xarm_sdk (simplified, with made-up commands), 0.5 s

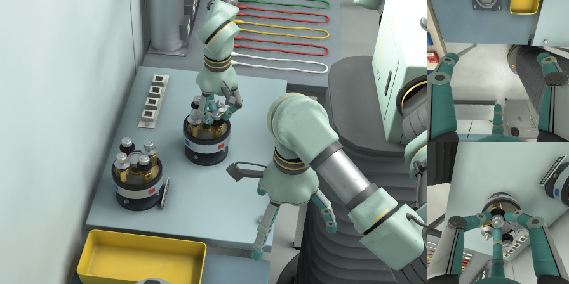R 464 -53 154, 0 0 -100, 99 -13 0, 28, tips 0 -22 146, 20 11 147, -19 11 147. L 329 412 329, 0 0 -100, 45 -89 0, 142, tips 0 82 147, 71 -41 147, -71 -41 147. Base. Camera 429 1178 1266, 2 -71 -70, -100 -5 2
right.set_servo_cartesian([463.7, -52.8, 153.6, -179.9, 0.2, 82.3])
right.set_gripper_position(170)
right.move_thumb(0.0, -22.1, 146.3)
right.move_index(19.5, 11.1, 146.9)
right.move_middle(-19.4, 10.7, 146.6)
left.set_servo_cartesian([328.8, 412.2, 328.9, -179.8, 0.1, 26.5])
left.set_gripper_position(850)
left.move_thumb(0.0, 82.0, 146.6)
left.move_index(71.1, -41.1, 146.5)
left.move_middle(-71.1, -41.0, 146.5)
base.move(0.0, 0.0, 0.0)

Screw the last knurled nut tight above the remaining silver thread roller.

right.set_servo_cartesian([463.2, -52.6, 153.4, -179.9, 0.3, 78.7])
right.set_gripper_position(33)
right.move_thumb(0.0, -15.4, 147.4)
right.move_index(11.7, 6.4, 147.1)
right.move_middle(-11.5, 6.6, 146.8)
left.set_servo_cartesian([328.8, 412.2, 329.0, -179.8, 0.1, 26.5])
